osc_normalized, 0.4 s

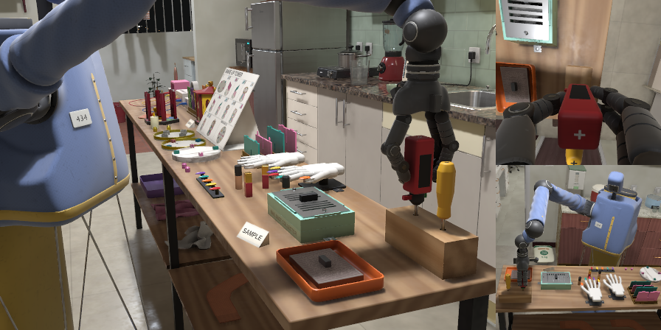R 977 -190 1009, -1 0 -100, 82 57 0, 36, tips 0 -29 176, 15 29 178, -15 29 178. Base. Camera 950 -1260 1300, -27 93 -25, 96 27 -4

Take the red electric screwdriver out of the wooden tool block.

[0.001, -0.001, 0.195, 0.000, 0.000, 0.000, 0.73, 0.000, 0.000, 0.000, 0.000, 0.000, 0.000, 0.000, 0.000, 0.000, 0.000, 0.000, 0.000]
